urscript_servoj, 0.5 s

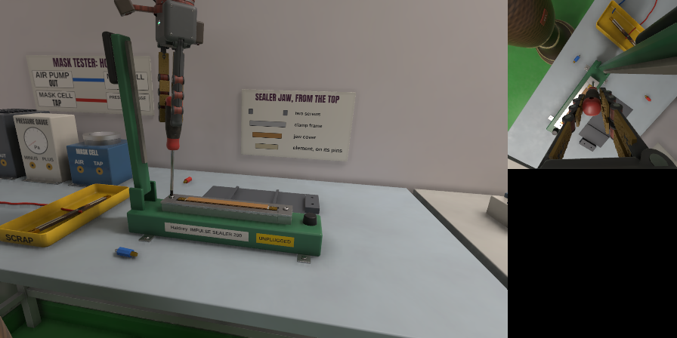R joints 24 2 28 98 6 53 36, 498 -182 246, 2 8 -100, 90 44 5, 31. Torso joints 268. Base. Camera -34 -313 296, 96 -4 -29, -4 -100 3
servoj([0.4166, 0.0275, 0.4934, 1.7157, 0.0990, 0.9223, 0.6338])
rq_move(195)
set_torso([0.268])
set_base([0.000, 0.000, 0.0000])

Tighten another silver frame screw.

servoj([0.4072, 0.0220, 0.4843, 1.7423, 0.0914, 0.8952, 1.8788])
rq_move(255)
set_base([0.000, 0.000, -0.0001])
